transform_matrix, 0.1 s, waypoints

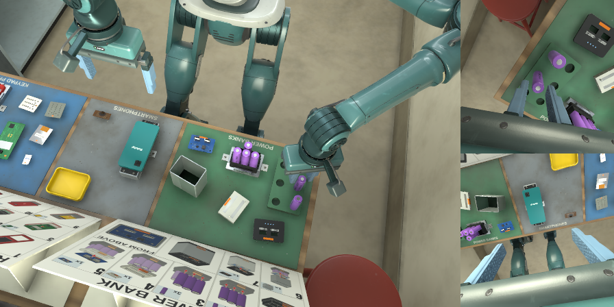R 406 -94 252, 0 0 -100, 0 -100 0, 110. L 422 294 63, 0 0 -100, 38 -92 0, 30. Base. Camera 774 196 815, -44 -8 -90, -26 97 4
right matrix: 1.000 0.000 0.000 0.406 0.000 -1.000 0.000 -0.094 0.000 0.000 -1.000 0.252; gripper: 0.110
left matrix: 0.925 0.380 0.004 0.422 0.380 -0.925 -0.001 0.294 0.003 0.003 -1.000 0.063; gripper: 0.030
base: 0.000 0.000 0.000

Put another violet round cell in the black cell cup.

left matrix: 0.926 0.377 0.003 0.421 0.377 -0.926 0.005 0.294 0.005 -0.004 -1.000 0.064; gripper: 0.010
